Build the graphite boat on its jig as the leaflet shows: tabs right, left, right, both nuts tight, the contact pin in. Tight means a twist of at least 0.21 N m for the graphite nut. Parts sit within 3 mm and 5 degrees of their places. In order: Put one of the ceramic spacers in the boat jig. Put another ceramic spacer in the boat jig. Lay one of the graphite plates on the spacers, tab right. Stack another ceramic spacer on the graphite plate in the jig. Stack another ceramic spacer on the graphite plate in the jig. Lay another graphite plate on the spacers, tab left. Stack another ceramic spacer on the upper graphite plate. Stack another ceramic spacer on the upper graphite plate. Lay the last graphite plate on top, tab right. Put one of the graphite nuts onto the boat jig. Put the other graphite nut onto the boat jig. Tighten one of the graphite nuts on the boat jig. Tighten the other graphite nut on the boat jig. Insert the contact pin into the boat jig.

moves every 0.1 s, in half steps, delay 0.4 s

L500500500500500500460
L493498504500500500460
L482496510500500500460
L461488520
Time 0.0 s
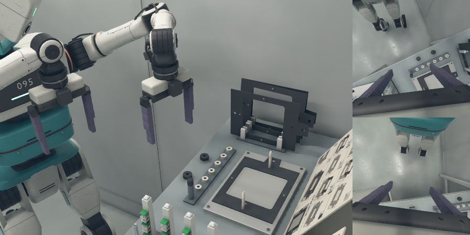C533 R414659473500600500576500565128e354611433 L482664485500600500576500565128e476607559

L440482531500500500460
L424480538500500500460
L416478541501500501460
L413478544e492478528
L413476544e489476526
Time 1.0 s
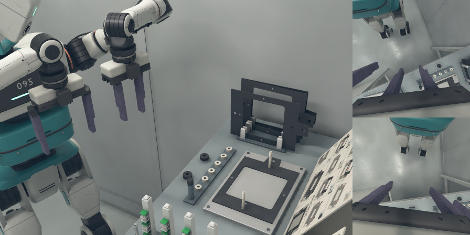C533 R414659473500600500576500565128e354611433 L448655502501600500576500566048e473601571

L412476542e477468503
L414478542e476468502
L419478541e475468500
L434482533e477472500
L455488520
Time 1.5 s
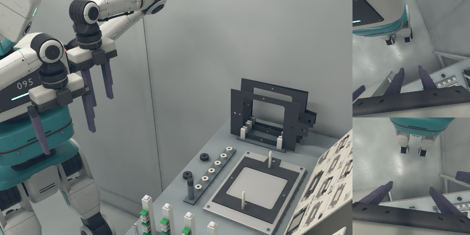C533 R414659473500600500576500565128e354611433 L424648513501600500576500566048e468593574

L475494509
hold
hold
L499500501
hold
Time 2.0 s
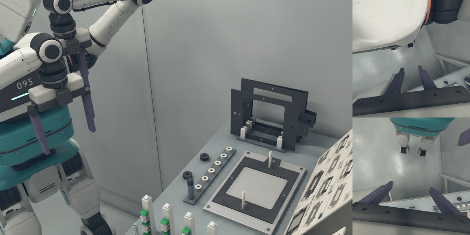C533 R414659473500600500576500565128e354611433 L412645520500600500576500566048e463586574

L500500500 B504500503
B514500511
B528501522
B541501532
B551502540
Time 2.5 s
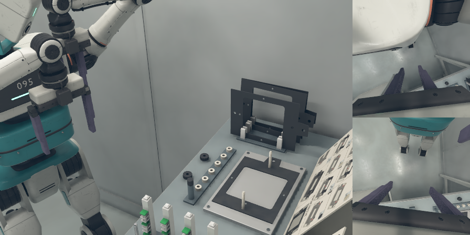C533 R414659473500600500576500565128e354611432 L412645520500600500575500566048e464586574

R503502500 B557502546
L501500501 B560503548
R501500501 B560503548
B556502545
B549502539
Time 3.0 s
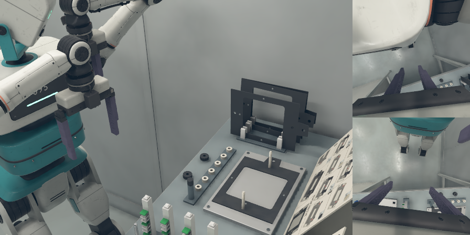C533 R443659464500600500565500576128e384611417 L433645510500600500565500576048e475586571

B539501531
B527501522
B514500512
B504500507
R496498499 B503500514
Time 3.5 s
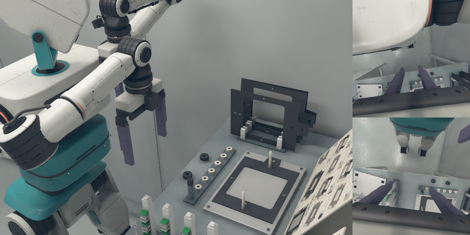C533 R471659460500600500554500584128e425611404 L456645504500600500554500584048e489586570

B507500528
R504502501 B513500543
B516501555
B519501563
B520501568
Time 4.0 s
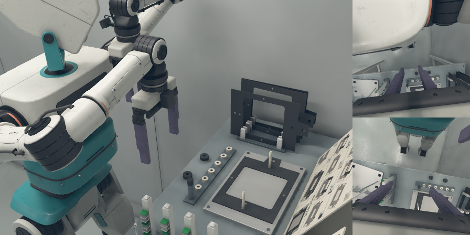C533 R479659463500600500547500588128e436611403 L460645506500600500547500588048e490586574

B521501571
B521501571
B519501567
B517501560
B514501550
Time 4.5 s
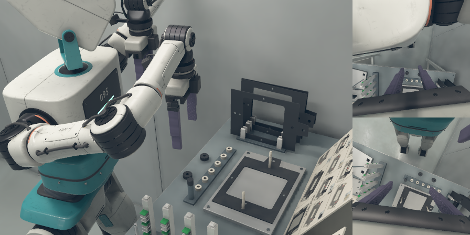C533 R498659482500600500523500597128e469611412 L468645518500600500523500597048e480586590

B511501539
B507501525
B503500511
L500500497
hold
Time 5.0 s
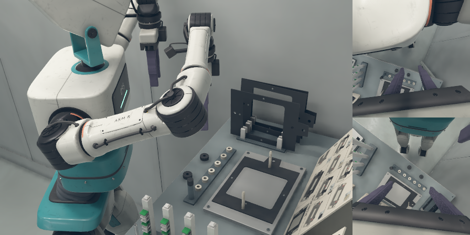C533 R507659498500600500505500600128e495611427 L472645529500600500504500600048e468586603

hold
R500500500
hold
hold
hold
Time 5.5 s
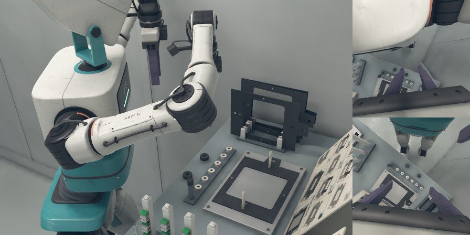C533 R508659500500600500503500600128e497611428 L472645529500600500503500600048e467586604

hold
R501508501500512500460e494488497
R504518501500528500460e491480494
R507530501500552500460e494488494
R509544503500572500460e499498496
R511552503500584500460
R513556504500590500460
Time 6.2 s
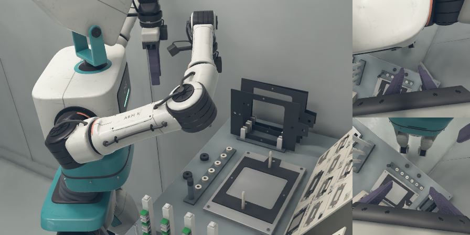C533 R508660500500600500509500600126e496608427 L472645529500600500503500600048e467586604

R513558504500592500460
R511556503501592499460
R510556504501592499475
R511556505500592500500
R513556504500594500500
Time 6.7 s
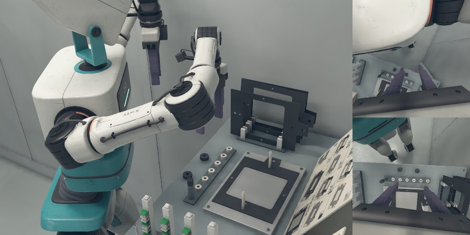C533 R511675501500600499580501560063e497610428 L472645529500600500503500600048e467586604

R513556504501590499500
R509560503501578499500
R507560501501564499500
R504548501501540499500
R503532503500518500500
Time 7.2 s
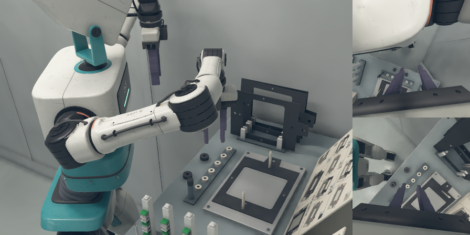C533 R515691502500600500597500477038e498613430 L472645529500600500503500600048e467586604

R501516501
hold
hold
hold
R500500500
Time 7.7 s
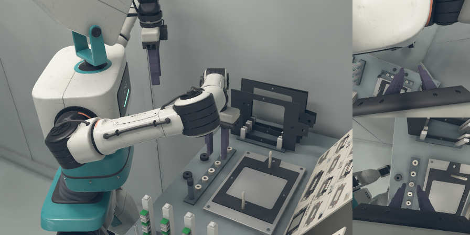C533 R516702502500600500584500446038e500617431 L472645529500600500503500600048e467586604

R500504500
R500510500
R499520499
R499532499
R500532500
R500524500
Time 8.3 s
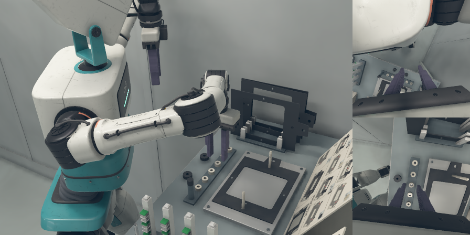C533 R516704502500600500585500447038e500618431 L472645529500600500503500600048e467586604

R501514499
hold
hold
R500500500500500500472
hold
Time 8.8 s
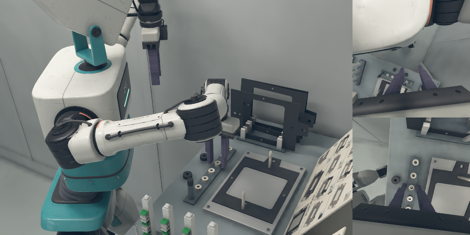C533 R516710502500600500585500447038e501621432 L472645529500600500503500600048e467586604

hold
hold
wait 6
R500498500
R500488500
R500472500
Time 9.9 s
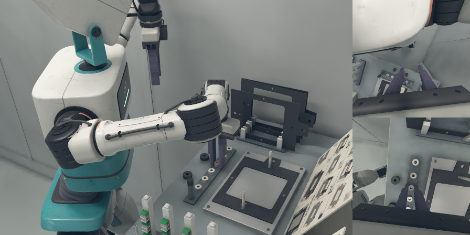C533 R516710502500600500585500447019e501621432 L472645529500600500503500600048e467586604

R503450500
R510430498
R530420492
R552422487
R575440481
R592460477
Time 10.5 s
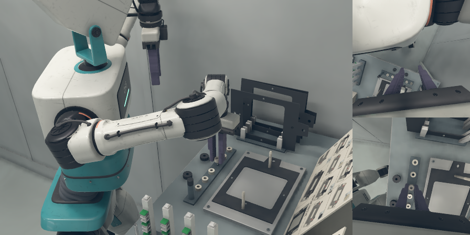C533 R516702502500600500585500447019e500616431 L472645529500600500503500600048e467586604

R597480477
R596494476
R587502476500500497500
R573502482
R548502488
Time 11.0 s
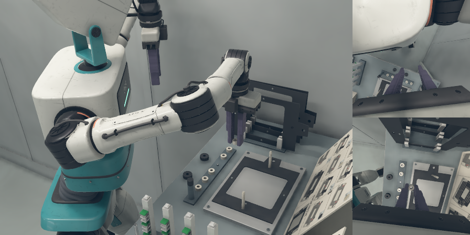C533 R537685497499600500585501447019e499615433 L472645529500600500503500600048e467586604

R524504495
R510506498
R503508500
R500508500
R500506500
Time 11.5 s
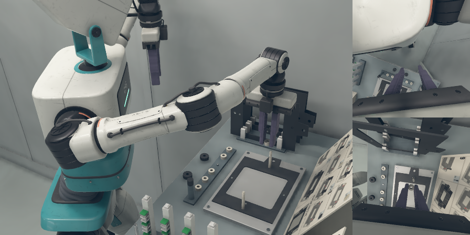C533 R554685493499600500585501447019e501619439 L472645529500600500503500600048e467586604

R500504500
hold
hold
hold
R501504501499500499500
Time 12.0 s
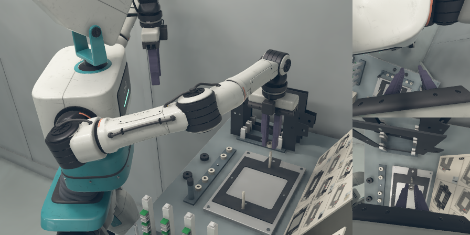C533 R554687493500600500585500447019e501620439 L472645529500600500503500600048e467586604

R503508503499500496500
R504512507496500493500
R506516508494500492500
R503518508496500493500
R503518506499500496500
R501516501
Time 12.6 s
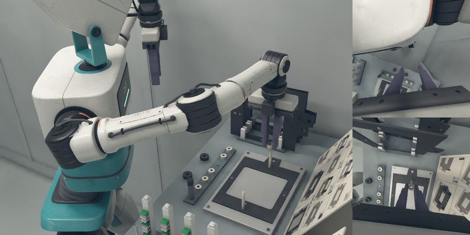C533 R554688493502600499585498447019e501620440 L472645529500600500503500600048e467586604

R500516500
R500518500
R499522501
R499530501
R499540501
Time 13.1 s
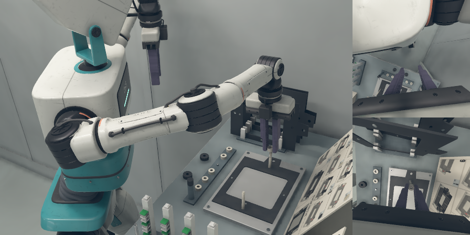C533 R555693494506600496584493447019e502621440 L472645529500600500503500600048e467586604

R499546501501500504500
R500546500504500507500
R499536499507500510500
R499524499506500508500
R500512500
